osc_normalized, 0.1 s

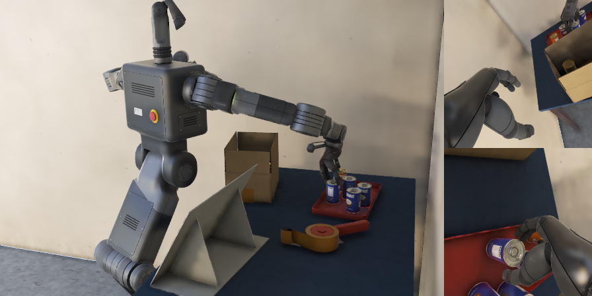R 498 -360 853, 11 -31 -95, 40 88 -24, 64, tips 15 7 124, 24 86 125, 6 86 125, -10 40 66, -22 39 59. L 418 246 1114, 13 -12 -98, -69 70 -17, 75, tips 15 -2 124, 24 -92 125, 6 -91 125, -10 -40 66, -21 -39 59. Base. Camera -1048 -1508 1592, 62 72 -30, 75 -66 -4

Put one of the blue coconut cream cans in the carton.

[0.004, 0.003, -0.015, 0.000, 0.000, 0.000, -0.34, 0.000, 0.000, 0.000, 0.000, 0.000, 0.000, 0.000, 0.000, 0.000, 0.000, 0.000, 0.000, 0.000, 0.000, 0.000, 0.000, 0.000, 0.000, 0.000, 0.000, 0.000, -0.56, 0.000, 0.000, 0.000, 0.000, 0.000, 0.000, 0.000, 0.000, 0.000, 0.000, 0.000, 0.000, 0.000, 0.000, 0.000, 0.000, 0.000, 0.000]
